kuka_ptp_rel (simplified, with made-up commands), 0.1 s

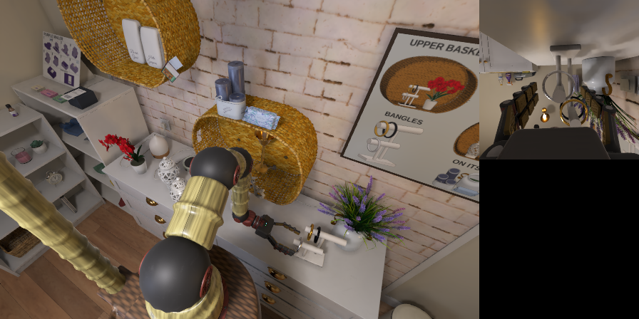R joints -12 77 43 58 -81 79 -3, 498 -176 103, 5 -98 -21, 100 5 0, 94. Torso joints 537. Base. Camera -44 -173 1113, 63 33 -70, 46 -89 0

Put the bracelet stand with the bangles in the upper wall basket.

PTP_REL {A1 -1.41, A2 -0.62, A3 0.17, A4 0.55, A5 1.10, A6 0.04, A7 0.12}
